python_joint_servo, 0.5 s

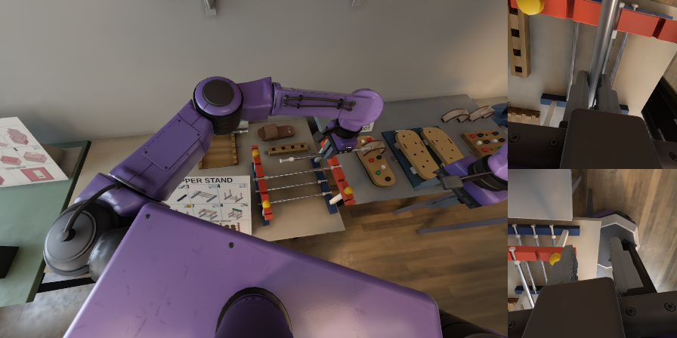R joints 98 92 93 125 -42 -123 128, 379 -380 322, 0 0 -100, -78 -62 0, 40. L joints 97 -10 78 61 -47 -98 36, 490 -136 247, 0 0 -100, -89 -45 0, 13. Torso joints 836. Base. Head 17 63. Camera 110 17 751, 43 13 -89, 30 -96 0
right.servo_j([1.704, 1.614, 1.627, 2.189, -0.726, -2.140, 2.226])
right.gripper.move(0.040)
left.servo_j([1.690, -0.179, 1.357, 1.067, -0.826, -1.713, 0.635])
left.gripper.move(0.013)
torso.move(0.836)
base.move(0.000, 0.000, 0.000)
head.move(0.300, 1.100)

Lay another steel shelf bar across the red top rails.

right.servo_j([1.708, 1.614, 1.633, 2.185, -0.712, -2.152, 2.230])
left.servo_j([1.677, 0.131, 1.288, 1.421, -0.951, -1.582, 0.620])
left.gripper.move(0.000)
torso.move(0.832)
head.move(0.297, 1.099)
